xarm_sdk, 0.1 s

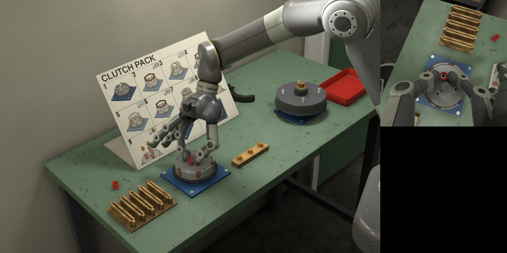R 610 112 85, 5 51 -86, 99 -11 0, 14, tips 0 -20 176, 30 111 167, 0 17 178, -30 111 168. Base. Camera 56 1055 897, 42 -72 -55, -88 -46 -7
arm.set_servo_cartesian([610.4, 112.4, 84.7, -179.8, -30.6, 83.8])
arm.set_gripper_position(77)
arm.move_thumb(0.0, -19.9, 176.1)
arm.move_index(30.3, 110.9, 167.4)
arm.move_middle(0.0, 17.3, 178.4)
arm.move_ring(-30.3, 110.6, 167.8)
base.move(0.0, 0.0, 0.0)

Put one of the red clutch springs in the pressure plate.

arm.set_servo_cartesian([610.5, 112.4, 78.6, -179.9, -30.6, 83.8])
arm.set_gripper_position(3)
arm.move_thumb(0.0, -15.4, 174.6)
arm.move_index(30.3, 111.0, 167.3)
arm.move_middle(0.0, 11.7, 176.3)
arm.move_ring(-30.3, 110.5, 167.9)
base.move(-0.2, 0.0, 0.0)
